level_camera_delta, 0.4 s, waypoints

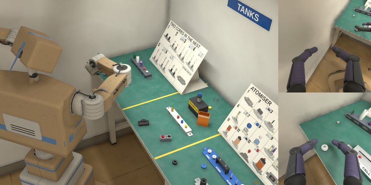R -224 1173 1718, 17 56 81, 98 0 -20, 40, tips 0 -29 146, 0 28 147. L -531 1055 1671, 37 68 63, 86 0 -51, 39, tips 0 28 146, 0 -28 147. Base. Camera 1227, 0 62 78, 100 1 0

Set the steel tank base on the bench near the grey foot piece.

R501543497500503500501i500500500 L500500500500500500501t500500500i500500500
